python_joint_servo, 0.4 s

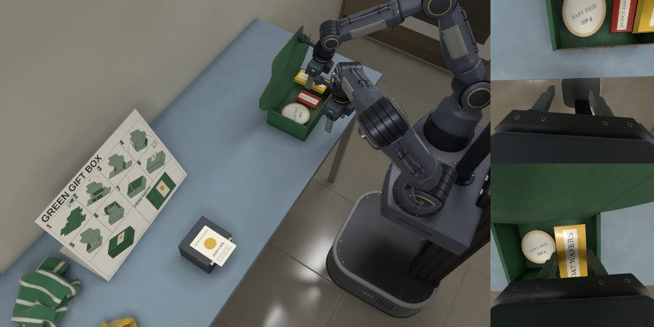R joints -26 44 -8 82 -20 55 31, 548 -59 119, 14 0 -99, 0 -100 0, 53. L joints 2 31 36 109 -40 63 46, 395 79 134, 0 0 -100, -15 -99 0, 67. Torso joints 516. Base. Camera 181 983 1284, 28 -45 -85, -85 -53 0
right.servo_j([-0.451, 0.772, -0.139, 1.436, -0.343, 0.952, 0.534])
right.gripper.move(0.053)
left.servo_j([0.041, 0.538, 0.630, 1.903, -0.690, 1.106, 0.811])
left.gripper.move(0.067)
torso.move(0.516)
base.move(0.000, 0.000, 0.000)

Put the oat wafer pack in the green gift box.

right.servo_j([-0.442, 0.816, -0.152, 1.465, -0.357, 0.878, 0.548])
right.gripper.move(0.046)
